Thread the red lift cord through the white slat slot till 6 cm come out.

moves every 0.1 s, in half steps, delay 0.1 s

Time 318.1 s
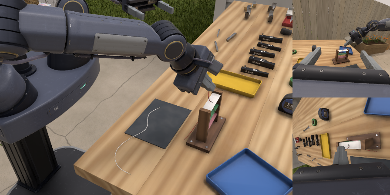C536 R543605405556575534458562434000e442538353 L508575469560507420420494440110e441499519

R509524495
R509522495
R509520495
R507516495
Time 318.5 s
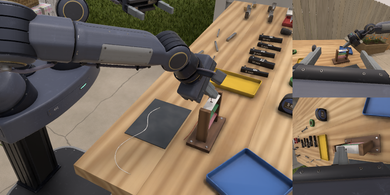C536 R545610404556575534458562434000e444542353 L508575469560507420420494440110e441499519

R502510498
Re503496507
R498498500
hold
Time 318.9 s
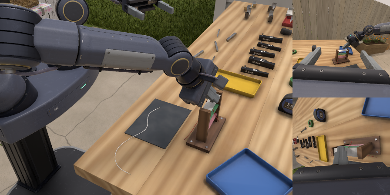C536 R546612404556575534458562434000e445542354 L508575469560507420420494440110e441499519

hold
R498498500500502500513
hold
hold
hold
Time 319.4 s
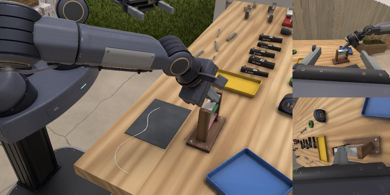C536 R546612403556575534457562434002e445541354 L508575469560507420420494440110e441499519

hold
hold
hold
R496492497
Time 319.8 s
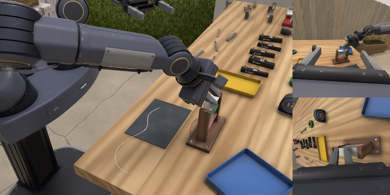C536 R546612403556576534457562434013e445541354 L508575469560507420420494440110e441499519

R495484495500498500540
R489474490500498500540
R486466484500500500540
R482454475500502500540
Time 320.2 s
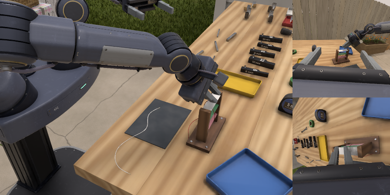C536 R544607401556576534457561434020e442539352 L508575469560507420420494440110e441499519

R478446472500500500540
R476448472500500500535
R479454476
R485466481
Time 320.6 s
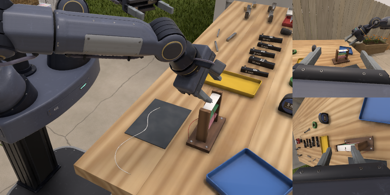C536 R540597396556576534457561434061e435534349 L508575469560507420420494440110e441499519

R490478488
R495488493
hold
hold
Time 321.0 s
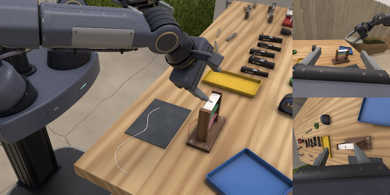C536 R539593394556576534457561434069e433534348 L508575469560507420420494440110e441499519

hold
hold
hold
hold
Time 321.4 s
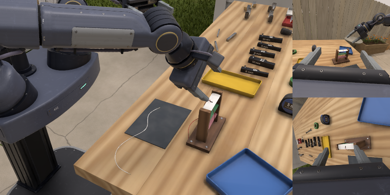C536 R539593394556576534457561434069e433534349 L508575469560507420420494440110e441499519

hold
hold
hold
hold
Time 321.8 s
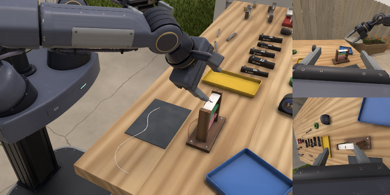C536 R539593394556576534457561434069e433534348 L508575469560507420420494440110e441499519

done
